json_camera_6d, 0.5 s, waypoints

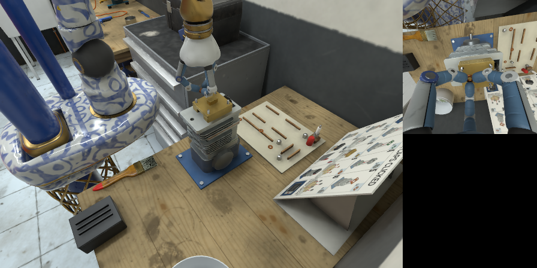R 2 -112 571, 5 67 74, 100 0 -7, 11, tips 0 -13 132, 11 7 133, -12 7 132. Base. Camera 622, -4 -68 -73
{"arm": {"position": [0.002, -0.112, 0.571], "rotation": [0.052, -0.740, 0.671, 0.997, 0.002, -0.075], "gripper": 0.011, "thumb": [0.000, -0.013, 0.132], "index": [0.011, 0.007, 0.133], "middle": [-0.012, 0.007, 0.132]}, "base": [0.000, 0.000, 0.000]}

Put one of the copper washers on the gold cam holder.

{"arm": {"position": [-0.014, -0.100, 0.577], "rotation": [0.105, -0.736, 0.669, 0.993, 0.047, -0.104], "gripper": 0.000, "thumb": [0.000, -0.010, 0.130], "index": [0.008, 0.004, 0.130], "middle": [-0.008, 0.006, 0.130]}, "base": [0.000, 0.000, 0.000]}
